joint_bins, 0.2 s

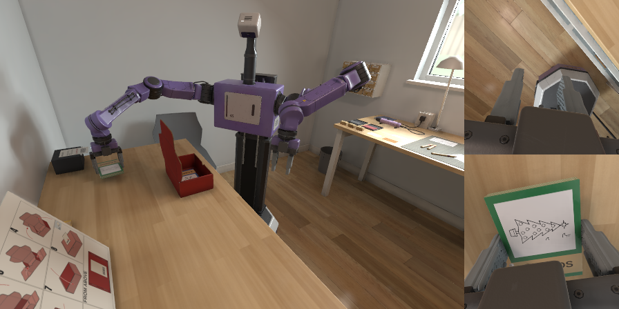R joints 107 41 48 56 -36 -87 -29, 624 -416 58, 0 0 -100, 86 -51 0, 89. L joints 165 53 15 126 -49 -71 63, 437 291 146, 17 0 -99, -1 -100 -1, 44. Torso joints 684. Base. Camera 1194 416 579, -82 -35 -45, -41 91 3

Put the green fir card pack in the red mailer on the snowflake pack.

160 162 121 183 112 121 154 235 127 127 129 127 129 128 128 118 128 128 128 128
